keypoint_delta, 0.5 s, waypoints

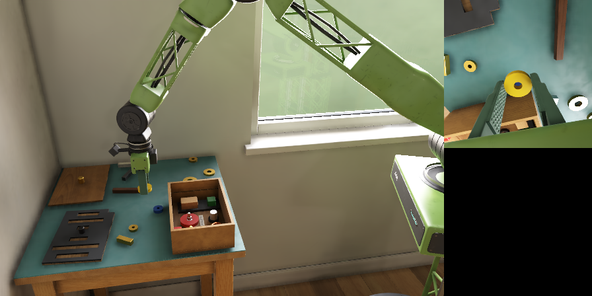R -237 611 932, -1 100 0, -12 0 99, 40. Base. Camera 681, 0 45 89, 100 0 0

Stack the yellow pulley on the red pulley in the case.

R597456445495501508506501489
